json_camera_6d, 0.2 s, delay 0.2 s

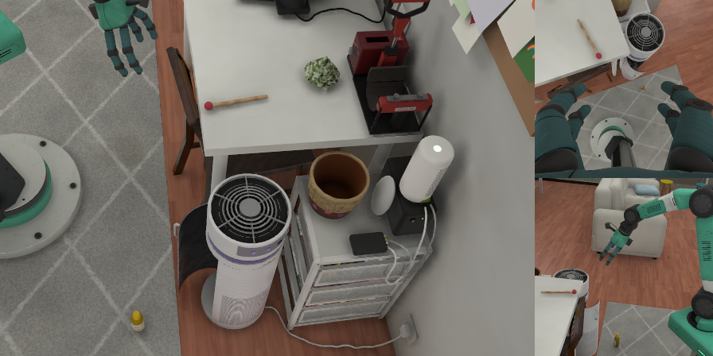R -289 -283 1429, 30 66 69, -16 75 -64, 106, tips 18 -61 147, 18 61 147, -18 61 147, -18 -61 147. Camera 1982, 11 -54 -83
{"arm": {"position": [-0.289, -0.283, 1.429], "rotation": [0.941, -0.085, -0.329, -0.156, 0.750, -0.642], "gripper": 0.106, "thumb": [0.018, -0.061, 0.147], "index": [0.018, 0.061, 0.147], "middle": [-0.018, 0.061, 0.147], "ring": [-0.018, -0.061, 0.147]}}

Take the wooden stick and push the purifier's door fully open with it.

{"arm": {"position": [-0.238, -0.270, 1.481], "rotation": [0.905, -0.249, -0.344, -0.050, 0.743, -0.668], "gripper": 0.080, "thumb": [0.018, -0.051, 0.147], "index": [0.018, 0.043, 0.145], "middle": [-0.018, 0.043, 0.145], "ring": [-0.018, -0.043, 0.145]}}
